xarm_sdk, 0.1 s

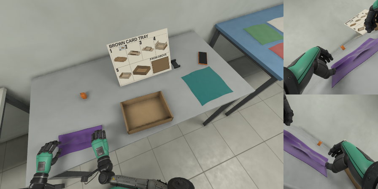R 484 -114 843, 74 2 -67, 67 2 74, 29, tips 15 25 124, 21 69 126, 3 69 126, -12 70 122, -28 71 109. L 509 100 842, 69 -26 -68, -64 23 -74, 29, tips 15 -25 124, 21 -69 125, 4 -69 125, -13 -69 121, -28 -71 109. Base. Camera 220 -313 1601, 49 -15 -86, -35 -94 -4
right.set_servo_cartesian([484.5, -113.7, 842.8, 132.3, 0.0, 91.3])
right.set_gripper_position(256)
right.move_thumb(15.1, 25.1, 124.3)
right.move_index(20.9, 68.6, 125.7)
right.move_middle(3.5, 69.3, 125.7)
right.move_ring(-12.5, 69.6, 121.8)
right.move_little(-28.0, 70.8, 109.2)
left.set_servo_cartesian([508.7, 100.1, 842.4, -132.6, -0.3, -110.1])
left.set_gripper_position(255)
left.move_thumb(14.7, -25.3, 123.8)
left.move_index(20.8, -69.2, 125.1)
left.move_middle(3.8, -68.9, 125.3)
left.move_ring(-12.6, -69.3, 121.4)
left.move_little(-27.6, -71.2, 109.2)
base.move(0.0, 0.0, 0.0)

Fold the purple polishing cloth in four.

right.set_servo_cartesian([482.5, -113.7, 843.5, 132.6, 0.0, 91.3])
right.set_gripper_position(259)
right.move_thumb(15.2, 24.3, 124.3)
right.move_index(20.9, 68.7, 125.7)
right.move_middle(3.5, 69.4, 125.7)
right.move_ring(-12.4, 69.0, 121.7)
right.move_little(-28.0, 71.0, 109.2)
left.set_servo_cartesian([506.7, 100.1, 844.0, -132.9, -0.3, -110.2])
left.set_gripper_position(256)
left.move_thumb(14.8, -25.6, 123.8)
left.move_index(20.8, -69.2, 125.0)
left.move_middle(3.9, -68.5, 125.3)
left.move_ring(-12.6, -68.9, 121.4)
left.move_little(-27.5, -70.8, 109.2)
base.move(0.0, 0.1, 0.0)
